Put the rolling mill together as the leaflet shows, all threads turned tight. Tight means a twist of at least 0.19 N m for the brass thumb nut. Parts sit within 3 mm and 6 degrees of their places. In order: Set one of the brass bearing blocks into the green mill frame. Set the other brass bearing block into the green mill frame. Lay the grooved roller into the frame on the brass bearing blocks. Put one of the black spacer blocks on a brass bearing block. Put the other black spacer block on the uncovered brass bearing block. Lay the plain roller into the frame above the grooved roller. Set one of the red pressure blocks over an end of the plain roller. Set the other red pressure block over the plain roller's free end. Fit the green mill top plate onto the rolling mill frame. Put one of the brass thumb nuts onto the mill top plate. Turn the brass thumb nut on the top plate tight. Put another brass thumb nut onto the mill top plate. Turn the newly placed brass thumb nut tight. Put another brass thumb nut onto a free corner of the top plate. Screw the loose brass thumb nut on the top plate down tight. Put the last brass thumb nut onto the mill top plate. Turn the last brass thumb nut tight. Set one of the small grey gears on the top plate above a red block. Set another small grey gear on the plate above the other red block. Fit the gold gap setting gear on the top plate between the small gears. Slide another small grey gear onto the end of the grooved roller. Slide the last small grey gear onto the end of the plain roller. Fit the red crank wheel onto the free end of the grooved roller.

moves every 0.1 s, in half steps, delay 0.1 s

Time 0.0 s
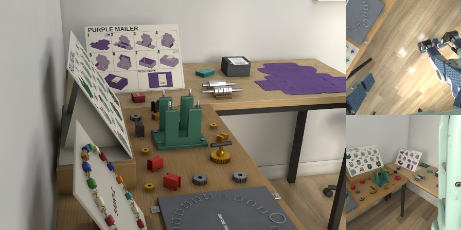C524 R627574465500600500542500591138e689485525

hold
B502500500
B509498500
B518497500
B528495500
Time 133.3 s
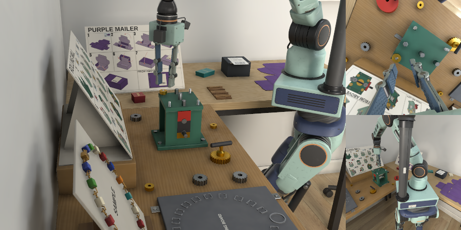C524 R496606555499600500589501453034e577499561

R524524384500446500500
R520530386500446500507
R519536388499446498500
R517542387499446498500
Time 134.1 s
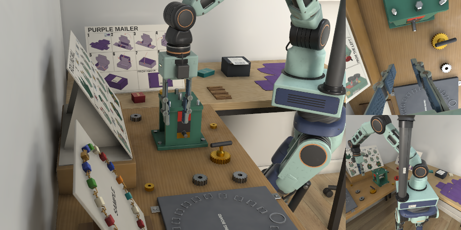C524 R505619506500600501594500534041e574511544

R478562403498446501500
R463566414498446501500
R446566431498450501500
R434564449498454501500
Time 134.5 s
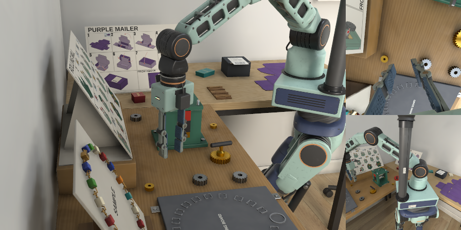C524 R500633485500600501573499569041e565529534

R438546476498464501500
R450530494498476501500
R472512501496488502500
hold
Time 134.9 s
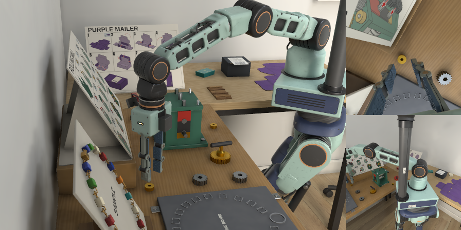C524 R488643478501600501551499586041e554553532

hold
hold
R500514500
R503528501503500501500
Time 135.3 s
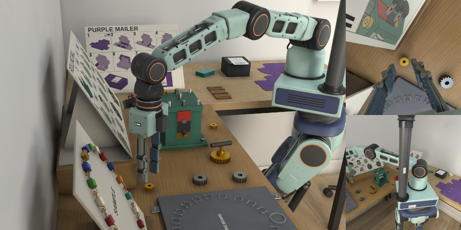C524 R487644478500600500549500587041e553553533

R503538501
R500538500
R499532503
R500522500
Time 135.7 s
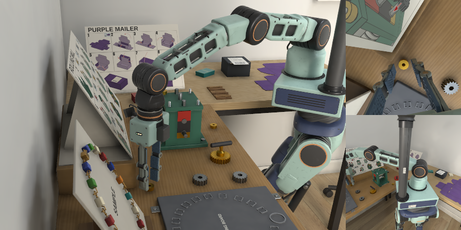C524 R488651478500600501549499587041e553557532

hold
R500504500
hold
R500500500500500500460
hold
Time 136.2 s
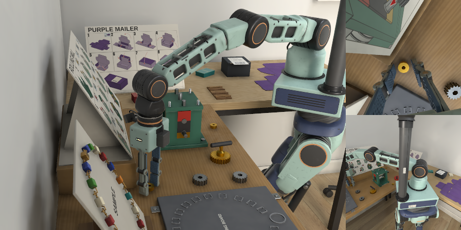C524 R488654478500600501549499587041e553558532

hold
hold
hold
hold
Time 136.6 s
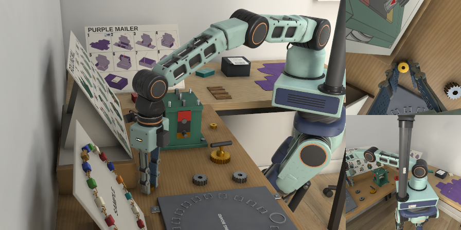C524 R488654478500600501549499587024e553558532

hold
hold
hold
hold
R504484500500490500500
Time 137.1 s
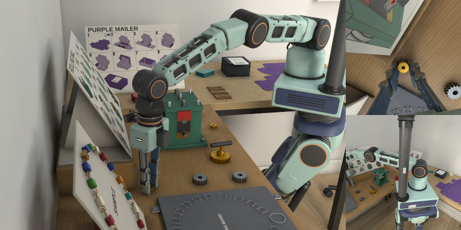C524 R488654478500600501549499587024e553558532

R512468502500480500500
R521452504500464500500
R528448510500450500500
R528444521500442500500
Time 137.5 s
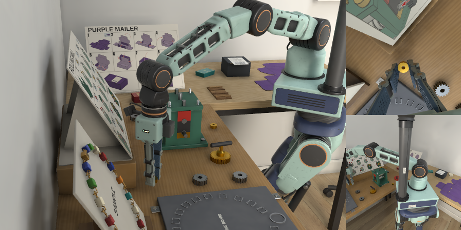C524 R491647478499600500531500595024e555550532

R525442531501436497500
R518444540501436497500
R516446545502436499500
R513450549502438499500
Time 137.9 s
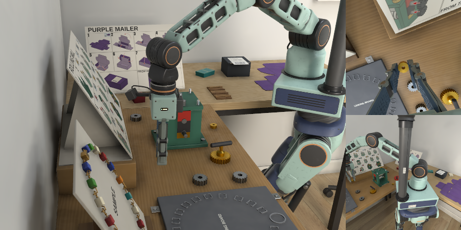C524 R496634486499600500483500599024e558533538

R510452550502436499500
R507456553501436497500
R506458556501438497500
R505458559502436499500e510456546
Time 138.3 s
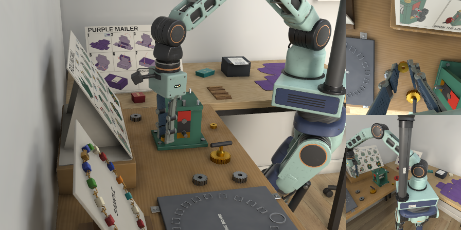C524 R498624497500600500439500579024e560520548

R503460559500436500500e512458545
R503464559502436499500e509464548
R501468560502436499500e507468549
R500470563502438499500
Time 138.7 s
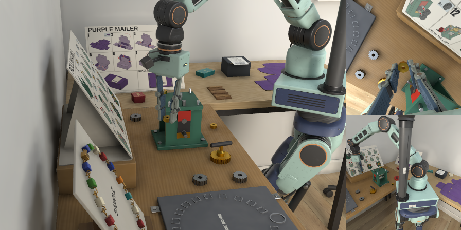C524 R498616510499600500409499541024e562510559

R502472564502438499500
R501474566502436499500
R501478566500436500500
R502486564499440498500
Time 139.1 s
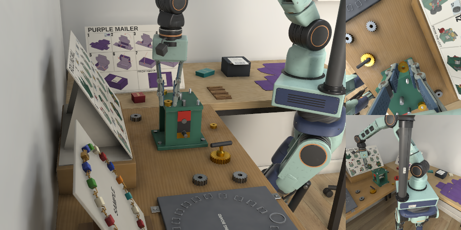C524 R499610525499600500400499494024e564504570

R505492559502446499500
R504498546502456499500
R505502533502470499500
R502502516502486499500
